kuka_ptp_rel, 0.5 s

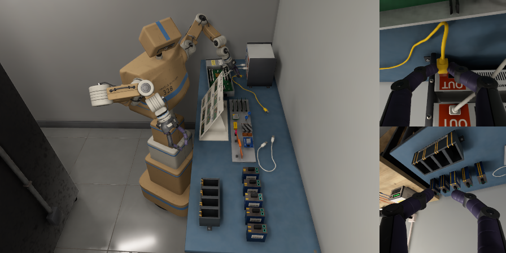R joints -12 126 36 116 -67 12 57, 432 -417 325, 56 -5 -83, 9 100 0, 25, tips 0 -21 146, 0 21 146. L joints 49 112 -76 128 -34 -25 37, 289 572 81, 51 23 -83, -44 90 -2, 10, tips 0 14 146, 0 -13 146. Torso joints 544. Base. Camera 940 -1086 1248, -41 59 -69, 85 52 -6

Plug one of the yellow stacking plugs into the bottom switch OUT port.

R: GRIP(25.1)
L: PTP_REL {A1 -0.25, A2 0.50, A3 -2.20, A4 -3.03, A5 3.33, A6 2.36, A7 -3.15}
L: GRIP(0.0)
L: SET_thumb({thumb_x 0.0, thumb_y 2.3, thumb_z 1.9})
L: SET_index({index_x 0.0, index_y -4.0, index_z 3.0})
